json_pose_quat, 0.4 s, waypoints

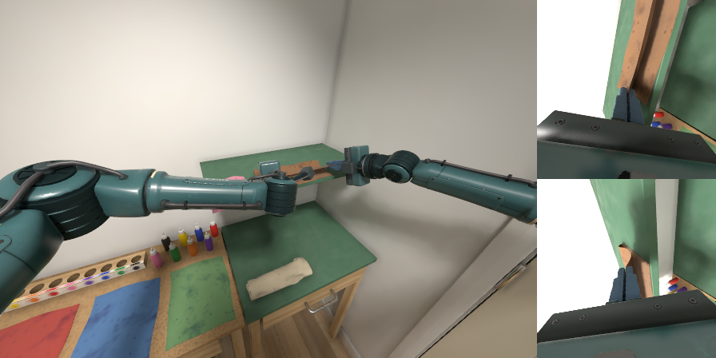R 609 -340 1199, 88 30 -36, -36 -7 -93, 2. L 570 -110 1198, 93 -8 -35, -36 -6 -93, 2. Base. Head -12 30. Camera 118 -19 1461, 85 -18 -50, -21 -98 0
{"right": {"position": [0.609, -0.340, 1.199], "rotation": [0.469, -0.658, 0.497, -0.318], "gripper": 0.002}, "left": {"position": [0.570, -0.110, 1.198], "rotation": [0.366, -0.583, 0.580, -0.435], "gripper": 0.002}, "base": [0.000, 0.000, 0.000], "head": [-0.209, 0.525]}

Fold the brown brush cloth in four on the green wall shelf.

{"right": {"position": [0.600, -0.342, 1.184], "rotation": [0.479, -0.651, 0.489, -0.328], "gripper": 0.000}, "left": {"position": [0.561, -0.112, 1.183], "rotation": [0.377, -0.574, 0.575, -0.445], "gripper": 0.000}, "head": [-0.209, 0.526]}
